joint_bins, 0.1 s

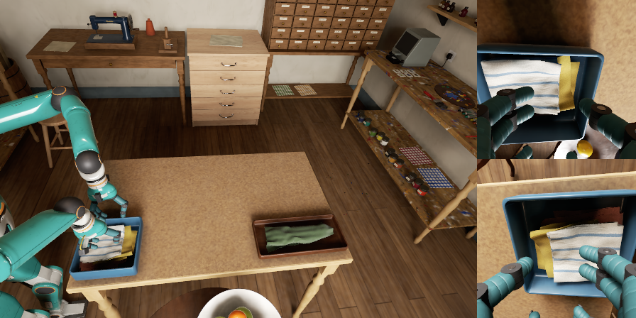R joints 109 45 -100 99 -78 57 72, 469 -37 133, 11 16 -98, -99 -1 -11, 50, tips 0 -34 145, 12 33 146, -12 33 146. L joints 98 51 -86 102 -86 66 71, 473 67 133, 11 -17 -98, 99 2 11, 50, tips 0 34 145, 12 -33 146, -12 -33 146. Torso joints 484. Base. Camera 791 -560 1000, 13 71 -69, 99 -12 7

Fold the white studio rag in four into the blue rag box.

131 133 128 135 126 128 132 118 128 127 128 128 129 128 128 129 128 130 132 129 134 127 129 132 117 128 129 128 128 127 128 128 127 128 128 128 128 128
